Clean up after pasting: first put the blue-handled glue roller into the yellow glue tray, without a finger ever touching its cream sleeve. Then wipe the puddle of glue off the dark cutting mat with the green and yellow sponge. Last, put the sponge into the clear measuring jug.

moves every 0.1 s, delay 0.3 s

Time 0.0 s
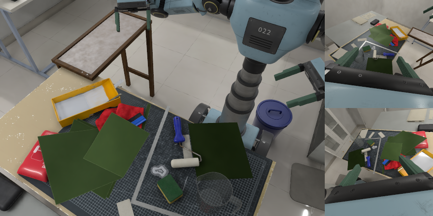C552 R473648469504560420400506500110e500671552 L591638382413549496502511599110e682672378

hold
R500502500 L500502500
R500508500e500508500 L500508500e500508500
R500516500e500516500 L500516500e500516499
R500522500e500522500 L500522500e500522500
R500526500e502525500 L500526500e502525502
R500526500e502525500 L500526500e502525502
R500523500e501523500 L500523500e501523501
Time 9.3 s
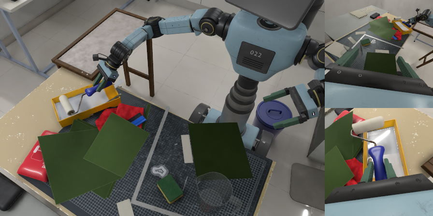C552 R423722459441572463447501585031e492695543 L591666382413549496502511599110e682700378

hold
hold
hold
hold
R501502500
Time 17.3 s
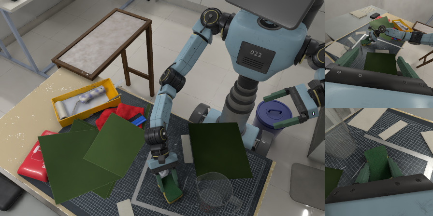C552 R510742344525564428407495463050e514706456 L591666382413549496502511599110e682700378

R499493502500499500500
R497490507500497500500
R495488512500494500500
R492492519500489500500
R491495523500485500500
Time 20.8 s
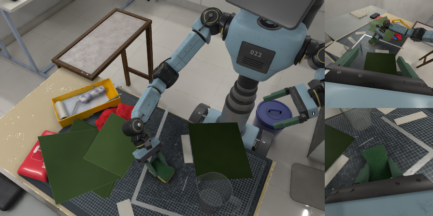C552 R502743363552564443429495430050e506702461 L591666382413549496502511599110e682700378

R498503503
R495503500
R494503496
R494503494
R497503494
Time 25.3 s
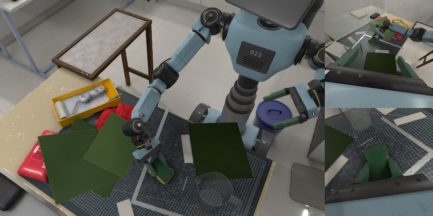C552 R502743363551564443429494430050e506702461 L591666382413549496502511599110e682700378

R492503495
R488503488
R486503484
R491502486
R498502492
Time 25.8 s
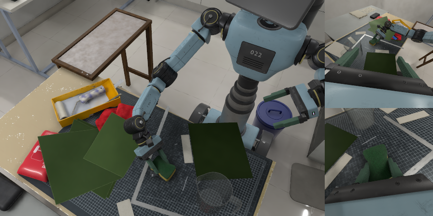C552 R502743365552564443429495430050e505705465 L591666382413549496502511599110e682700378

R504503503
R507503510
R507503509
hold
hold
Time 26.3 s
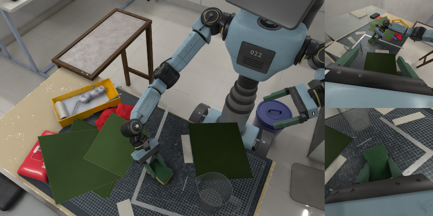C552 R500743362552564443429495430050e507699458 L591666382413549496502511599110e682700378

hold
hold
hold
hold
hold
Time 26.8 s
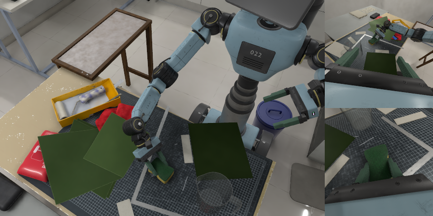C552 R502743364551564443429494430050e505703462 L591666382413549496502511599110e682700378

R501499501501499501500
R501494501500497502500
R502486501499495504500
R503480500498493506500
R505477499498490509500
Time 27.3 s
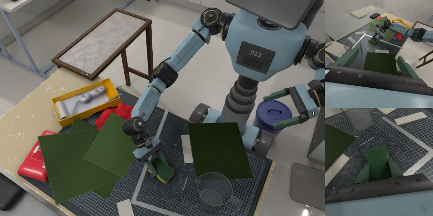C552 R502743364551565444430494429050e505703462 L591666382413549496502511599110e682700378

R506477498497488511500
R507478498496487512500
R508481498496486512500
R508481497496486512500
R508482498496486512500
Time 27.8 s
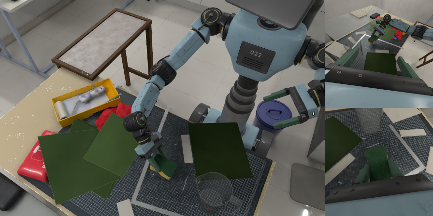C552 R504732363550570449445481419050e503698461 L591666382413549496502511599110e682700378

R508481498495486513500
R508481497495486513500
R508481497496486512500
R508481497496486512500
R508482497496486513500e504490492
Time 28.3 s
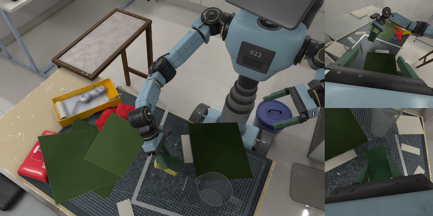C552 R508721362545577456475463410050e502692458 L591666382413549496502511599110e682700378

R508482498496486513500
R507481497496486512500
R507481497496486512500
R507481497496486513500
R508481497496486513500
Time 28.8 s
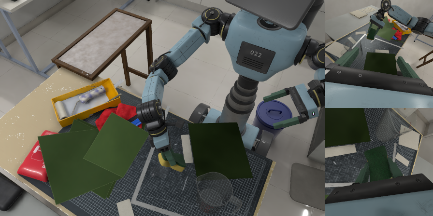C552 R512712361538583460505455411050e504685454 L591666382413549496502511599110e682700378

R509483495496486512500
R510485493496486512500
R513489490496487513500
R516492487495487513500
R518495484495486512500
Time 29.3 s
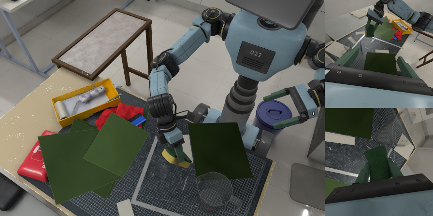C552 R517701358527589462542454422050e505678450 L591666382413549496502511599110e682700378

R519497482496486512500
R520497481496486513500
R520497481495486513500
R519497482495486513500
R520498482496487513500
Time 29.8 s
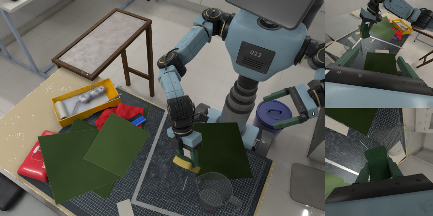C552 R526698350516591461571462441050e512672443 L591666382413549496502511599110e682700378

R521497481496487513500
R521497481496486512500
R520497481495486512500
R519497481495486512500
R518497483496488511500
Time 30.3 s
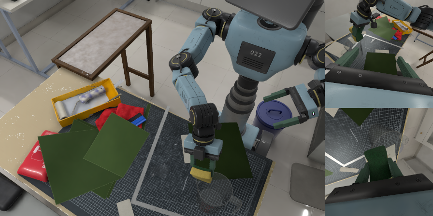C552 R537697340505590456591478465050e523666436 L591666382413549496501511599110e682700378

R515497486497490510500
R511498490497493507500
R507499494498495504500
R502500497499498502500
hold
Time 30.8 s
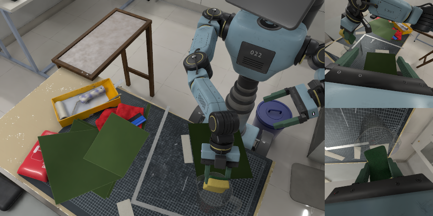C552 R547695331498587450599496488050e536662431 L591666382413549496502511599110e682700378

hold
R500505499
R499511498
R499519497
R498525497
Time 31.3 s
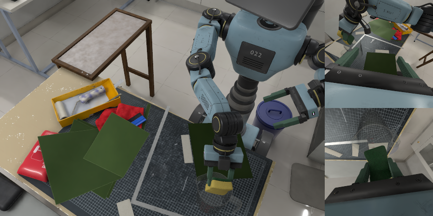C552 R548695330497586449600498491050e538661431 L591666382413549496502511599110e682700378

R498529498
R499531498
R499530499
R500529500
R499525500
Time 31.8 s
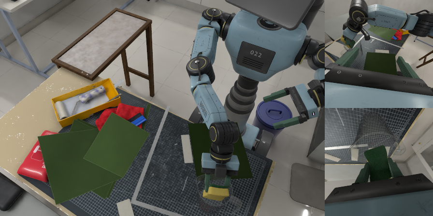C552 R547708328497586449600498491050e539667430 L591666382413549496502511599110e682700378

R500520500
R501513500
R500508500
R500504500
hold
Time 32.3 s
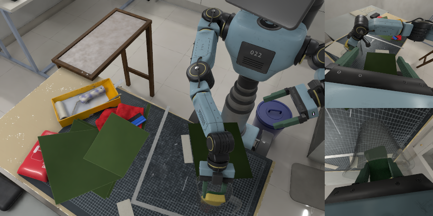C552 R547721328497586449600498491050e540674431 L591666382413549496502511599110e682700378

R500500500
hold
R500500500500500500521
hold
hold
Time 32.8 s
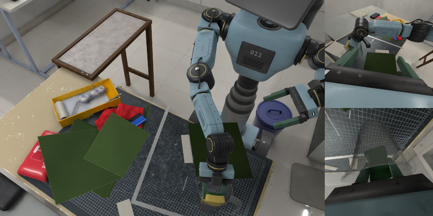C552 R547723328497586449600498491050e540675431 L591666382413549496502511599110e682700378

hold
R499499500
R500496502
R500492505e489504504
R500486509
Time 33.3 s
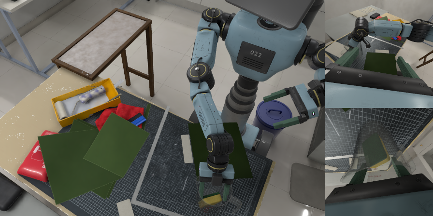C552 R547723328497586449600498491071e540675431 L591666382413549496502511599110e682700378

R501481512
R501475515
R501472518500500500519
R501469519
R502467520
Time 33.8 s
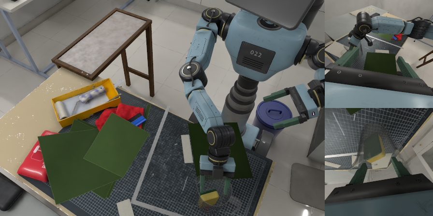C552 R547715333497586449600498490071e533675433 L591666382413549496502511599110e682700378

R502466519
R502469517
R501477512
R500486508
R501493504
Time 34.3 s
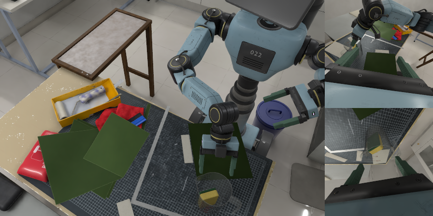C552 R548698343497586448600498490090e521670437 L591666382413549496502511599110e682700378

hold
hold
hold
hold
hold
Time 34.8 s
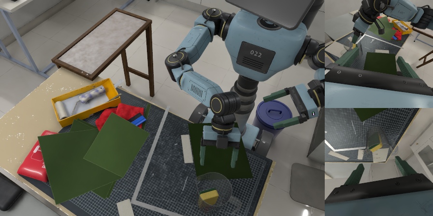C552 R548692346497586449600498490090e519667439 L591666382413549496502511599110e682700378

hold
hold
hold
hold
hold
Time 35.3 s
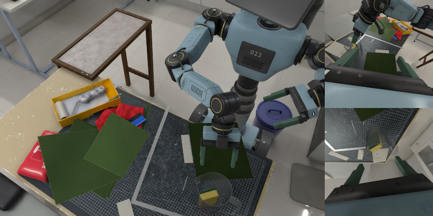C552 R548692346497586449600498490090e519667439 L591666382413549496502511599110e682700378

hold
hold
hold
hold
hold
